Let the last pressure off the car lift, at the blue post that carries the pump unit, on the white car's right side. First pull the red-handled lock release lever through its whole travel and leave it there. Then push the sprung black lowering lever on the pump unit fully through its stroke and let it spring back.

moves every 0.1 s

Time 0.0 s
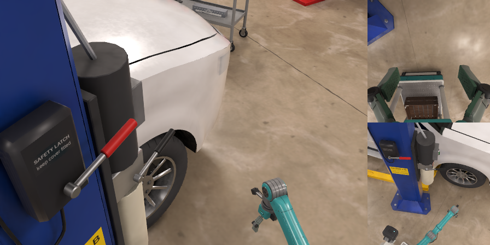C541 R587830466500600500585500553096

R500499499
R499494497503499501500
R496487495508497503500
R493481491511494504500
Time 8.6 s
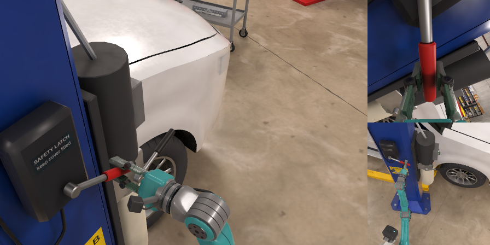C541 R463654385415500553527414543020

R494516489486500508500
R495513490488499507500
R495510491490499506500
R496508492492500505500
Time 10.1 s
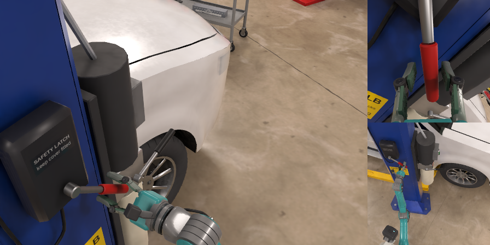C541 R459662380415500553539433563054

R516498492
R524500490
R531503494
R534510510497500502500
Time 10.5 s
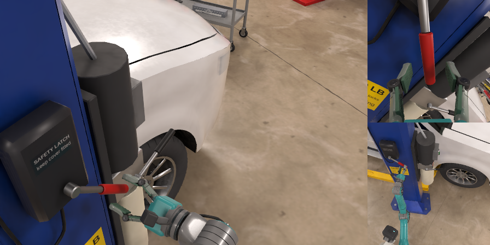C541 R469663377415500553540433563058

R534517526495500503500
R532521536494500503497
R529521540494499504483
R527520542494500504500
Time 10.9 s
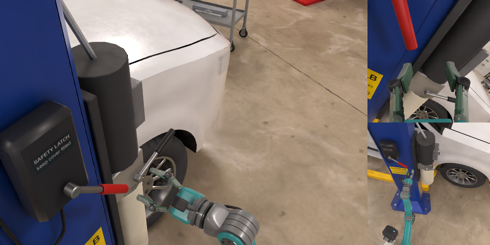C541 R482672391415500553543441569054

R525521542493500504472
R522521543493500504500
R521520544494500504480
R520521544494500504500
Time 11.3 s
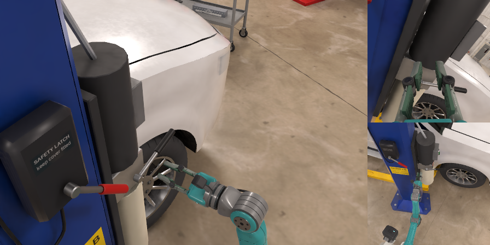C541 R491682410415500553546451574018

R519521544494500504482
R517521545494500504500
R515520545494500504500
R513520546494500504500
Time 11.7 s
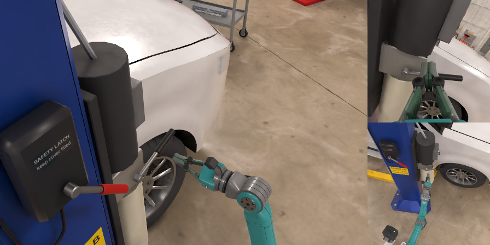C541 R498692431415500553548461578000

R511519546494500505500
R506518545494500504500
R501516542494500503500
R495511533495500503500
